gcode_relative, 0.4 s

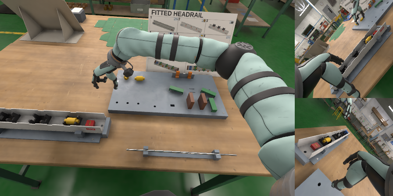R 546 -7 84, 0 0 -100, 30 95 0, 37, tips 13 5 105, 13 73 105, 5 37 62. L 424 337 132, 0 0 -100, -90 43 0, 81, tips 13 10 103, 18 -89 104, 3 -90 105. Base. Head -18 42. Camera 146 -25 466, 61 -23 -76, -30 -95 4

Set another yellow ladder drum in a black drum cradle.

T1 G91 G1 X59.0 Y-102.9 Z-1.2 A0.0 B0.3 C2.5 S36.8
